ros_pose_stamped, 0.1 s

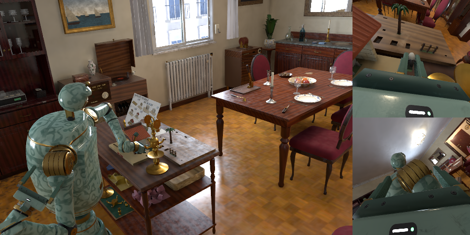R 47 -317 1196, 47 72 51, 84 -19 -51, 110. L 392 508 853, 77 53 -37, 56 -83 -1, 17. Base. Camera 550 -1324 1814, 1 92 -38, 100 -4 -7
right_pose: {position: {x: 0.0474, y: -0.3172, z: 1.1956}, orientation: {x: -0.485, y: -0.086, z: -0.600, w: 0.630}}
right_gripper: {position: 0.1100}
left_pose: {position: {x: 0.3923, y: 0.5082, z: 0.8526}, orientation: {x: -0.790, y: -0.242, z: -0.538, w: 0.168}}
left_gripper: {position: 0.0166}
base: {forward: 0.0000, left: 0.0000, turn_left: 0.000}

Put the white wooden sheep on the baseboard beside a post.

left_pose: {position: {x: 0.3413, y: 0.4907, z: 0.8523}, orientation: {x: -0.790, y: -0.247, z: -0.535, w: 0.167}}
left_gripper: {position: 0.0000}
